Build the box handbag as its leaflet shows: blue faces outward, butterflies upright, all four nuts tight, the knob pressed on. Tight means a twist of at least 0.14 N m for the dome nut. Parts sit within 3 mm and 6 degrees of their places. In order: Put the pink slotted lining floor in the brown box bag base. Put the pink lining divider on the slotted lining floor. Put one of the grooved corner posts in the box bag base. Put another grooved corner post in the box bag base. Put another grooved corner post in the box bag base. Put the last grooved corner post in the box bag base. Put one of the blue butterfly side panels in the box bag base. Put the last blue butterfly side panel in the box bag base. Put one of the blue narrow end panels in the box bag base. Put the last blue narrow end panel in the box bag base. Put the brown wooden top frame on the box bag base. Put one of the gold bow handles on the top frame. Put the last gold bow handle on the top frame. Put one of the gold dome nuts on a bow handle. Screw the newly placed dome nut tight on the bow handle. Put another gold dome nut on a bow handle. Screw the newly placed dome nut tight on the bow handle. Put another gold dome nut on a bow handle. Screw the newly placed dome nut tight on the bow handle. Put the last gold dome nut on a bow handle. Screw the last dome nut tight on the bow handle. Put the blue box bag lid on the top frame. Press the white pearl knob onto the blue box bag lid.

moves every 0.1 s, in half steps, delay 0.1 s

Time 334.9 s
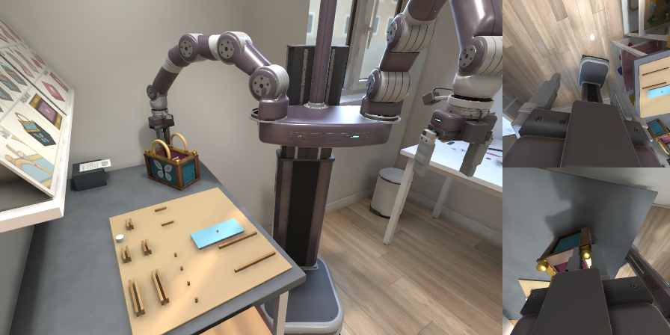C526 R404610526500600499578500562020e451508501 L604562377500600499400500499094e607461431

R501498497500612500500e503506498 Le502500499
R502498499500466500500
hold
hold
hold
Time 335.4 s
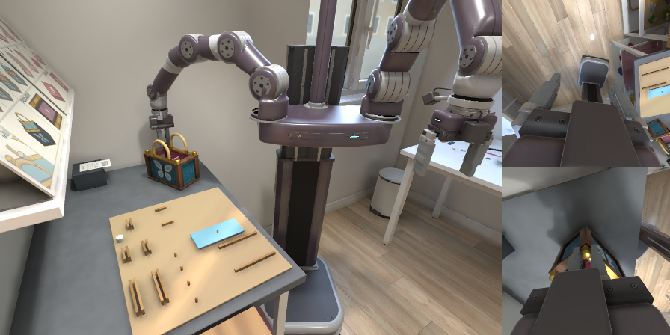C526 R404610526501600499587500549019e451509501 L604562377500600499400500499094e607461430

hold
hold
R500498500500500500490
hold
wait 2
R501498502501510502500
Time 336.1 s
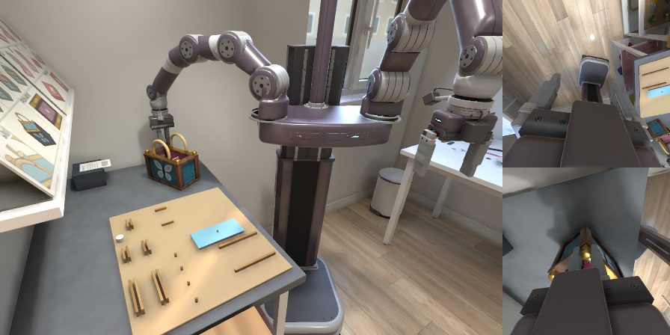C526 R404610526501600499587500549019e451509501 L604562377500600499400500499094e607461430

R501498502501532502500
R501498502500552500500
R501498502500558500500
R501498502500560500500
R501498502503560501500
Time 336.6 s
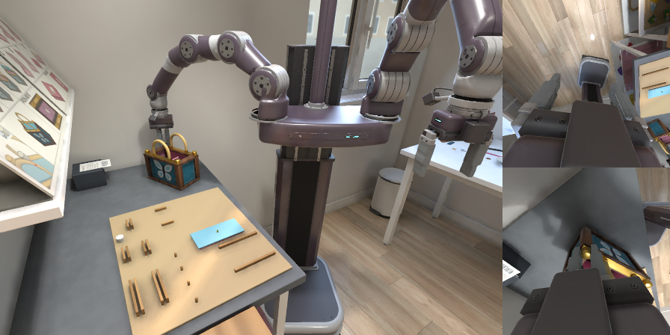C526 R404610526501600499600499509019e451509501 L604562377500600499400500499094e607461430

R501498502503552501500
R502498499500530500500
hold
hold
hold
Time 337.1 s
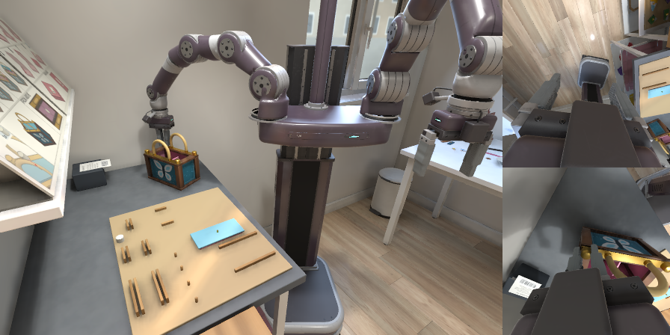C526 R404610526501600499599499485019e451508501 L604562377500600499400500499094e607461430

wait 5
R502498499500502500511
hold
hold
R503498501
R503486501
R503460501
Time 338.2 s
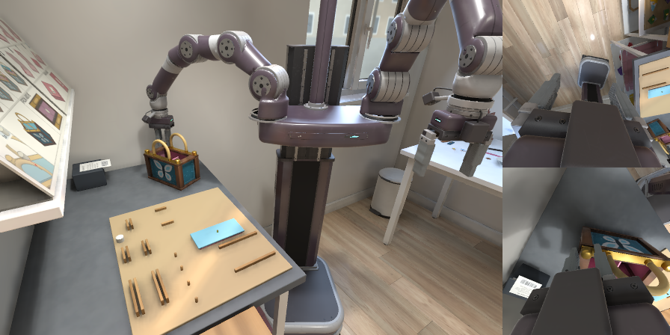C526 R404610526501600499599499484030e451508501 L604562377500600499400500499094e607461430

R504432495
R510410486500498500500
R520408472500494500500
R529424458500492500500
R540450441500490500500
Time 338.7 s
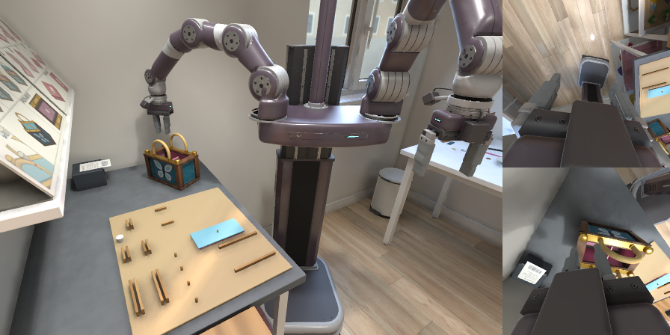C526 R406591522500600500599500487030e458491496 L604562377500600499400500499094e607461430

R551478422500486500500
R559500406500482500497
R567514396499482498500
R571522391499482498500
R571526391499480498500
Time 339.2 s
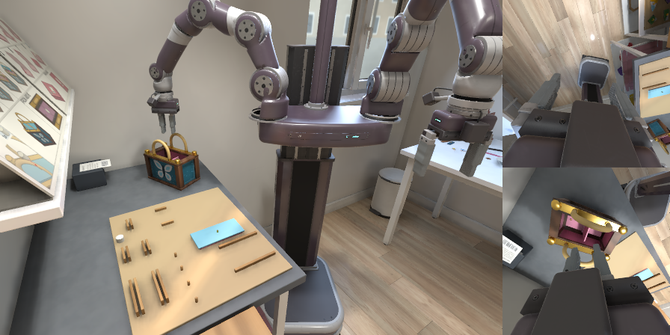C526 R421589499499600501600501501027e467480482 L604562377500600499400500499094e607461431

R571526391499480498500
R571526391497480499500
R572526393497480499500e514488447 Le498500501
R572526393497480499500
R571526391499480498500
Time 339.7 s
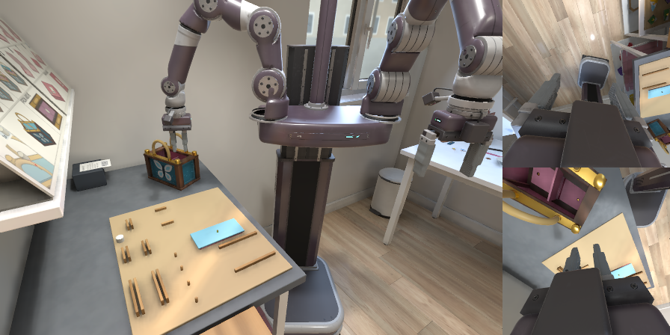C526 R439596470500600501598500519027e472476467 L604562377500600499400500499094e607461431

R571526391499480498500
R572526390497480499497
R571526391497482499500
R572526393496482498500
R572526393496480498500
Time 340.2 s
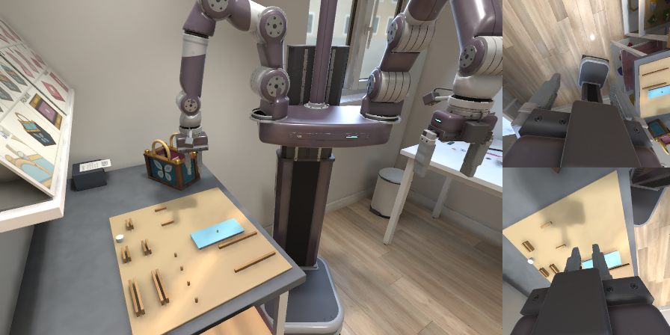C526 R457603442500600502593500536024e477479448 L604562377500600499400500499094e607461431

R570532397497480499500
R563544404497482499500
R552558421496486498500
R540574441496490498500
R526578463497494499500e503574452 Le502500499
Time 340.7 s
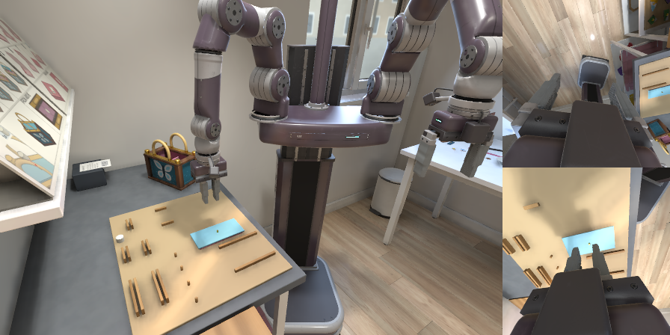C526 R473615417500600501587499550024e482491427 L604562377500600499400500499094e607461431

R514570481e506570477 Le502500499
R507550493498498501500e503552491 Le502500499
R506524501e499526496
R504506502e499506498
Re499500498
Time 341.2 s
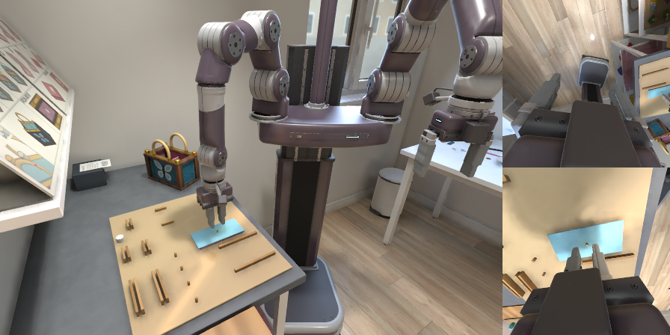C526 R475629414500600501586500552024e482502423 L604562377500600499400500499094e607461431

hold
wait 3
R499498503
hold
hold
hold
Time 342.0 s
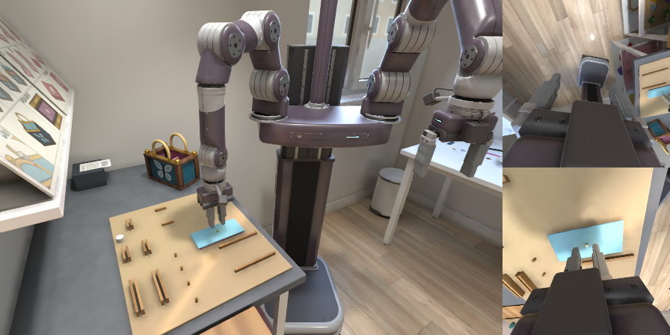C526 R475629414500600500586500552024e482502423 L604562377500600499400500499094e607461431

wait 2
R501518502e500520500 Le502500499
R502536503499498498500e500538500 Le502500499
R502536503e499538498
R501526502e499526498 Le501504504
hold
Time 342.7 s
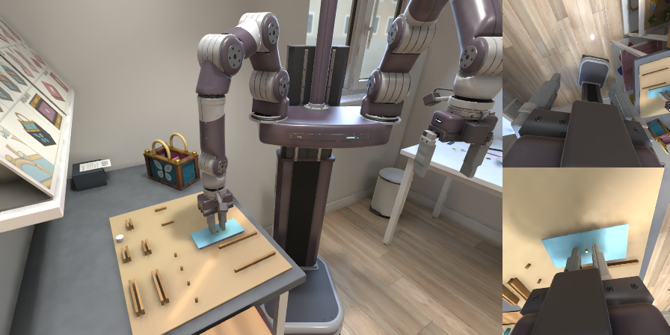C526 R475636414501600501585499552024e482509423 L604563377500600500400500499094e607462431

R501502502
hold
R501498502
hold
R501498502500500500476
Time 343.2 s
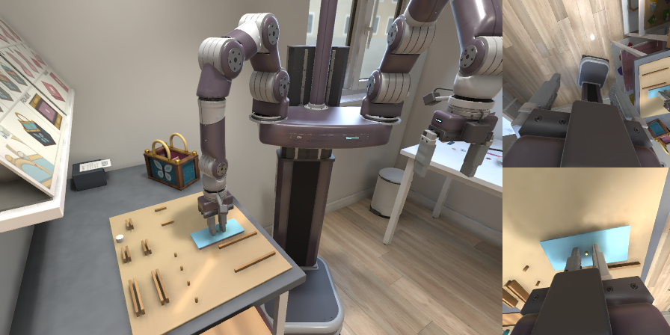C526 R475636414501600500585499553024e482510424 L604562377500600500400500499094e607462431

hold
hold
hold
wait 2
R501468502e498470494 Le500498500
R499434503e498436497 Le499498498
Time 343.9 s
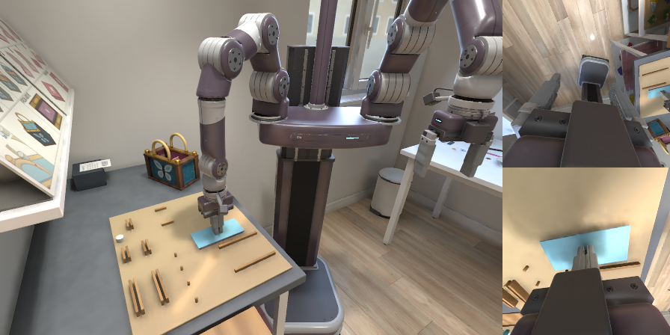C526 R475634414500600500585500552004e482507423 L604562377500600500400500499094e607461431

R492406513501504502500e500410514 Le499496498
R483394528501510502500e504402541 Le499498498
R472398551502518499500e500410563 Le499500498
R459416571502524499500
R443434590502530499500
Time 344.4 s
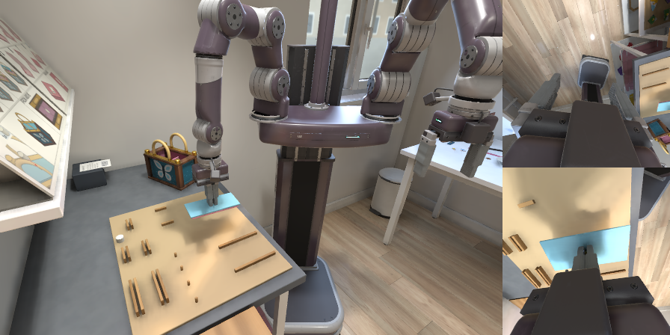C526 R469610423500600499591500542004e481484436 L604562377500600500400500499094e607461431

R433448604503534501500
R430454611503536501500
R431454612503538501500
R431454612503538501500
R431456612504538502500
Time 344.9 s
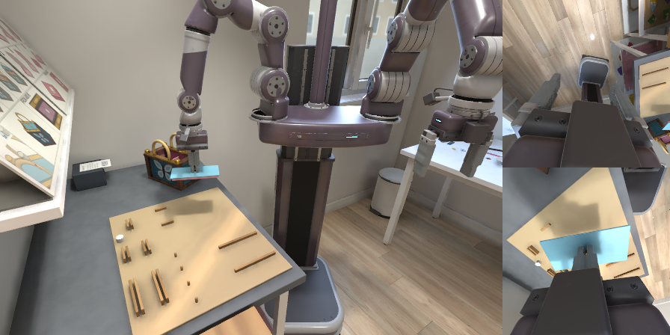C526 R451597451501600499599499510004e477475458 L604562377500600500400500499094e607461431

R431456612504538502500
R431456612503538501500
R431456612503538501500
R430454613503538501500
R431454612503536501500
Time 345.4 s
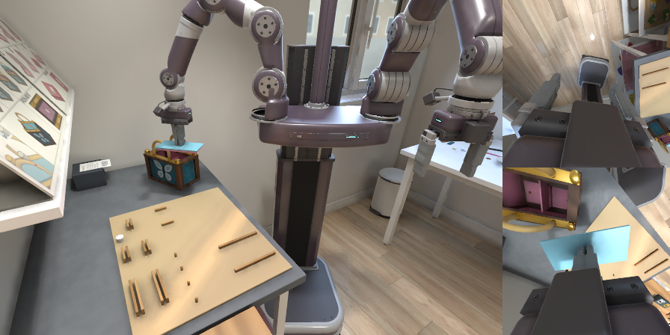C526 R432586480500600499597499475004e474473474 L604562377500600500400500499094e607461431

R434456608503536501500
R442464596503532501500
R454476578501526502500
R465498555501520502500
R479518536501512502500
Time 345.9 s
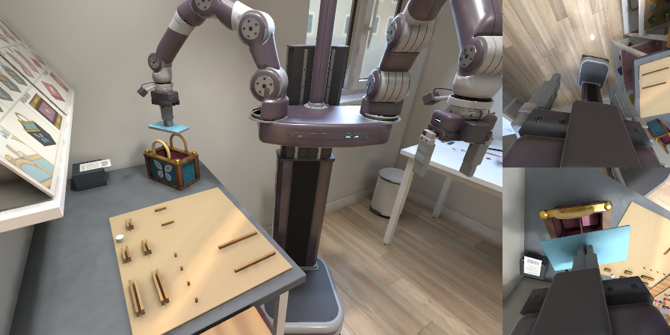C526 R418579502500600499587499451004e468476485 L604562377500600499400500499094e607461431

R489530520501506502500
R497532507
R501520502
hold
hold
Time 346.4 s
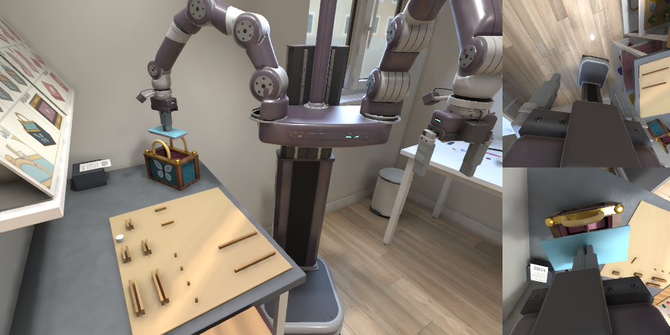C526 R416586505500600500586500449004e464481487 L604562377500600499400500499094e607461431

hold
hold
R502498499
hold
R503498498
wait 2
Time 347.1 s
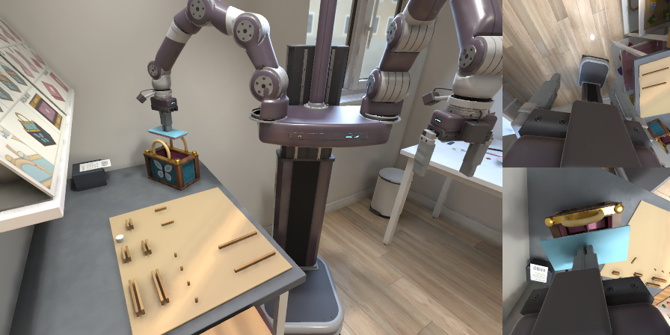C526 R416586504500600500586500449004e464480487 L604562377500600499400500499094e607461431

hold
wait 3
R502520503500502500500
R502542503
R501556502
R501560502500500500500
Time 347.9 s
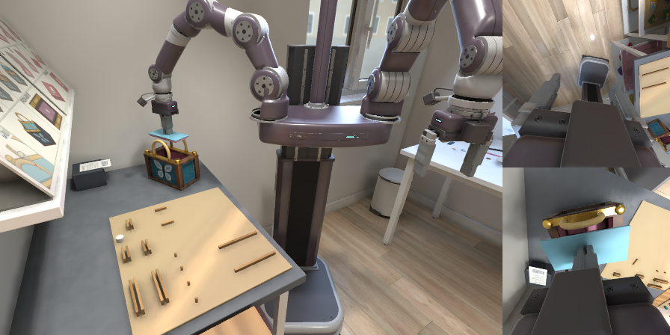C526 R417592504500600499585499448004e461485488 L604562377500600499400500499094e607461431

R503558501
R503552501
R502538499
R502522499
R503508501
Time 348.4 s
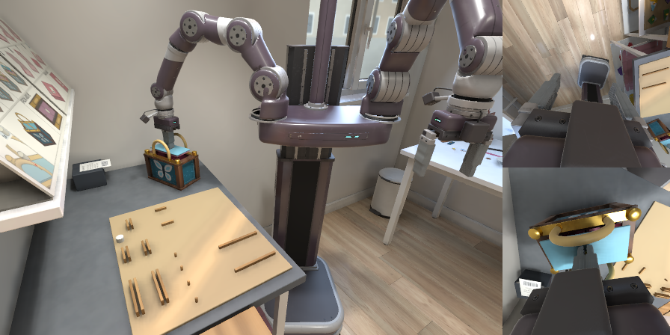C526 R416606505501600499585499448004e456493490 L604562377500600499400500499094e607461431

R503502501
hold
hold
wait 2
R502502499
R502506499497500499500
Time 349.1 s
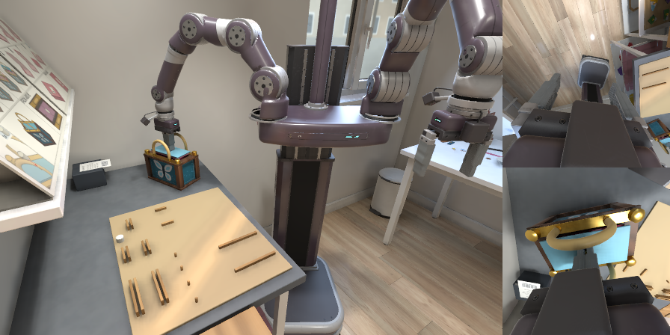C526 R416607505500600499585499448004e456494490 L604562377500600499400500499094e607461431

R502508499
R501506502500500500500
R503506501
R503506501
R502506499
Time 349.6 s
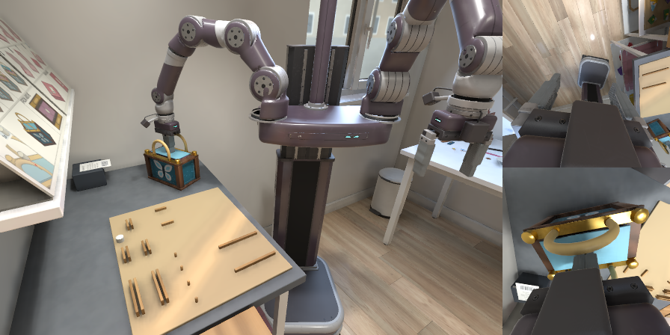C526 R416609504501600499585499448004e455496490 L604562377500600499400500499094e607461431

R502504499
hold
R503500501
hold
hold
R503500501500500500513
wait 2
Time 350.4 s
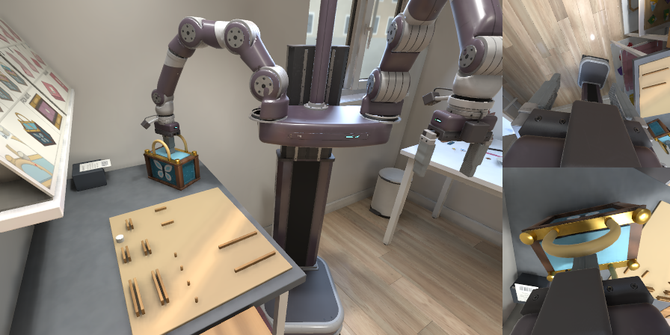C526 R416610504501600499585499448017e455496490 L604562377500600499400500499094e607461431

hold
R502484499
R502452499
R500418493
R498394479500498500500
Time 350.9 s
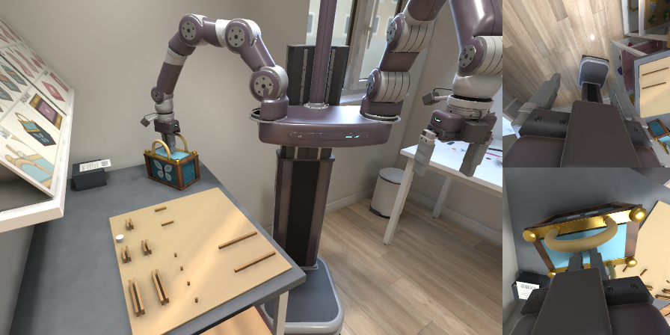C526 R416604504501600499585499448017e458490489 L604562377500600499400500499094e607461431

R498396462500494500503
R495416447500490500500
R490446429500488500500
R487474414499486498500
R487500400499484498504
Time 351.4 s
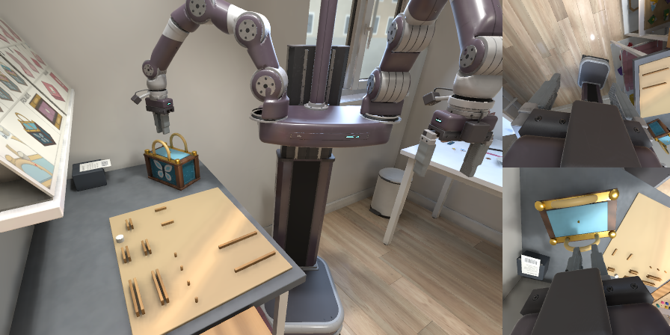C526 R414583491500600500589500455020e464478478 L604562377500600499400500499094e607461431

R485524389500482500500
R486540384500482500503
R486548384498482501500
R487552385498480501500
R485554386498480501500
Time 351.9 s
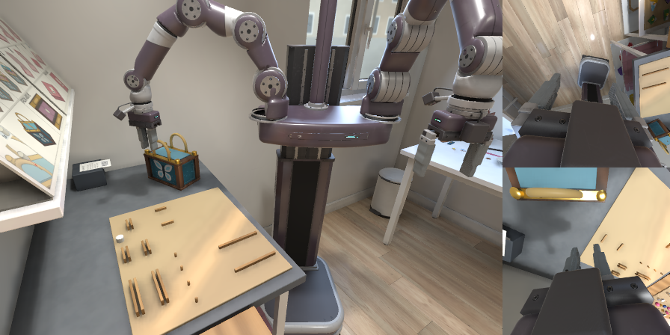C526 R410592461501600501595499470027e457485462 L604562377500600499400500499094e607461431

R484554385497482499505
R484554385498482501500
R484554385498480501500
R484554385497480502500
R485556386497482502504
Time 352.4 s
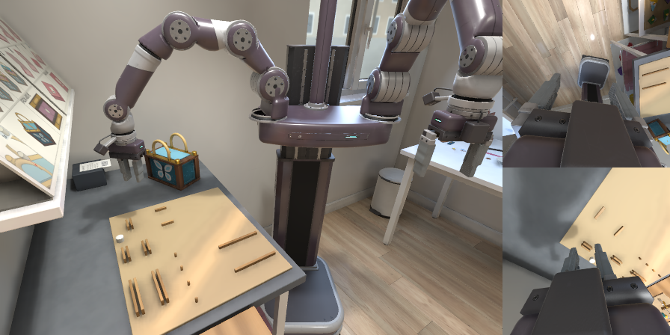C526 R406607431501600501599499487032e450501444 L604562377500600499400500499094e607461431

R487558393498482501500
R488562409498484501500
R491570431497488502500
R495570457497494502500
R498562479
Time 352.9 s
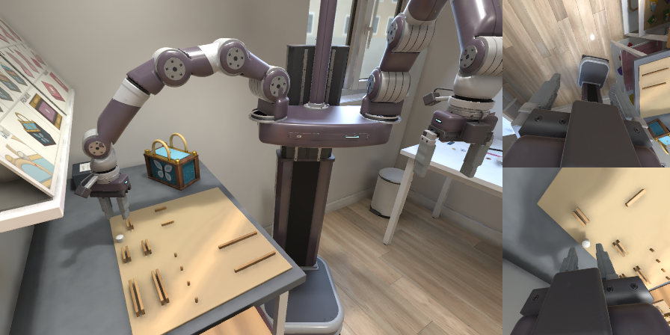C526 R403624407501600501600499501036e448522431 L604562377500600499400500499094e607461431

R499542496498498501500
R500518500
hold
hold
hold
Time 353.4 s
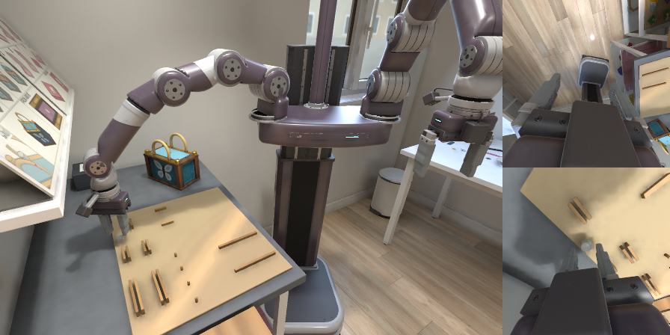C526 R402632405501600500600499502036e447528430 L604562377500600499400500499094e607461431

hold
hold
R502498503
hold
R502496503
hold
hold
R501498502
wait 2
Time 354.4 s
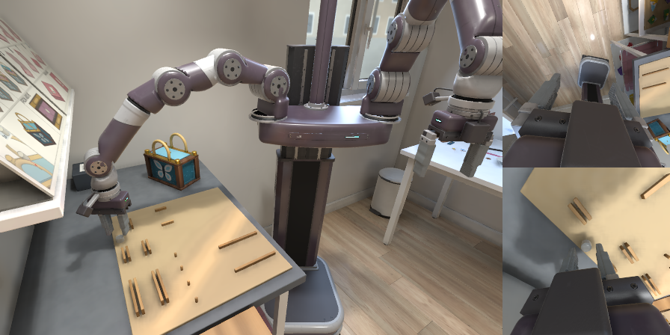C526 R402632405501600500600499502036e447528431 L604562377500600499400500499094e607461431

R501516502
R501534502498500501500
R501534502
R501522502
R501510502
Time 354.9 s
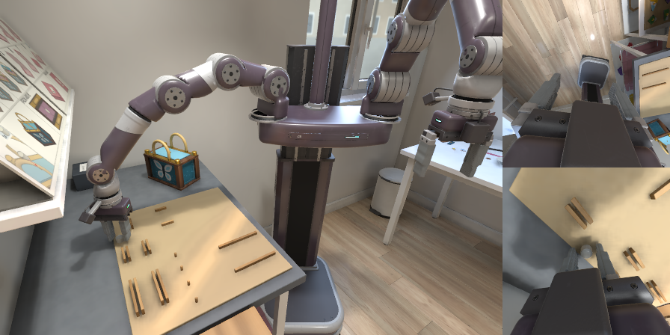C526 R402639405501600500600499502036e447534431 L604562377500600499400500499094e607461431

hold
hold
R501496502500500500463
hold
hold
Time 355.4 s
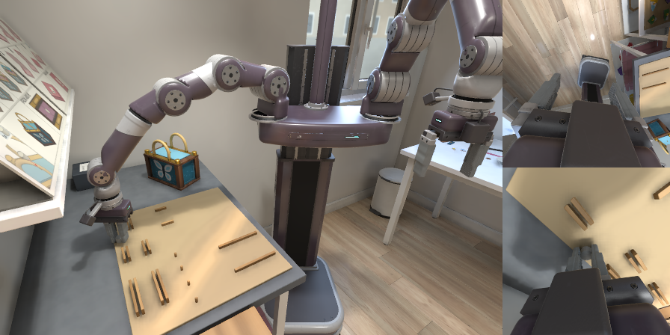C526 R402639405501600500600499502021e447535431 L604562377500600499400500499094e607461431

hold
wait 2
R503470501
R502438503
R503408515500496500500
R507394532500492500500
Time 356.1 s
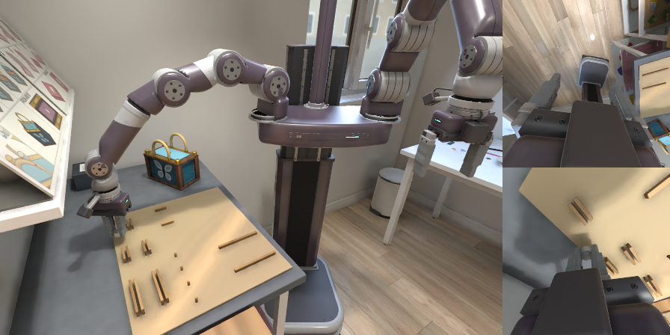C526 R402628406500600499600500503021e448523432 L604562377500600500400500499094e607461431

R512394553502486499500
R514406573502480499500
R514424592502474499500
R516438605502470499500
R519446613502468499500
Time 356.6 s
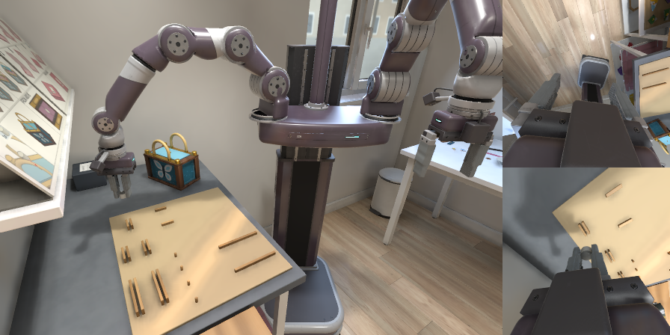C526 R405606426499600499597501523021e452499444 L604562377500600500400500499094e607461431

R520446617502468499500
R520446617502468499500
R520444617502466499500
R521446619503466498500
R521448619503466498500
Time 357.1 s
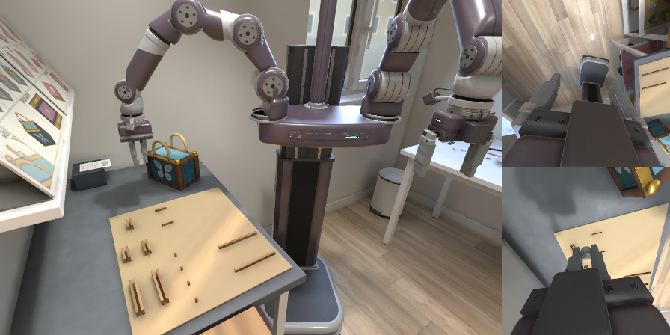C526 R409592456499600499586501551021e458484462 L604562377500600500400500499094e607461431

R520448617502466499500
R520448617502466499500
R519456620502466499500
R519470616502468499500
R517494602502472499500
